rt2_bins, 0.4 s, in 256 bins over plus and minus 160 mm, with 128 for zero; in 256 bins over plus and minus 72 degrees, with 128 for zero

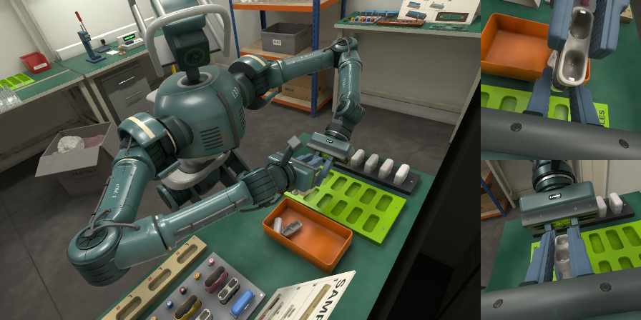R 394 35 179, 2 94 -34, 100 -2 1, 17. L 394 38 110, -1 -84 -54, -100 2 -1, 21. Base. Camera 667 -430 643, -59 50 -63, 73 67 -15

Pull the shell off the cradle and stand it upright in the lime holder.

0 129 123 120 114 56 162 255 122 186 105 142 127 129 254 128 128 128
